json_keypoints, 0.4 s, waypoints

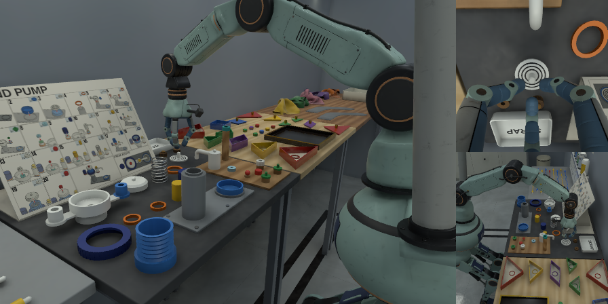R 610 -92 59, -1 0 -100, 51 86 -1, 22, tips 0 -19 146, 17 10 147, -17 10 147. Base. Camera -79 701 376, 50 -81 -31, -84 -54 4
{"arm": {"points": [610.8, -92.0, 179.1, 599.1, -110.5, 59.2, 621.0, -74.1, 59.0], "thumb": [0.0, -18.8, 146.5], "index": [16.9, 10.1, 146.6], "middle": [-16.6, 9.6, 146.8]}, "base": [0.0, 0.0, 0.000]}

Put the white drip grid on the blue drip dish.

{"arm": {"points": [610.8, -92.1, 147.4, 599.0, -111.0, 27.5, 621.3, -73.9, 27.3], "index": [17.3, 10.2, 146.6], "middle": [-16.8, 9.6, 146.8]}}
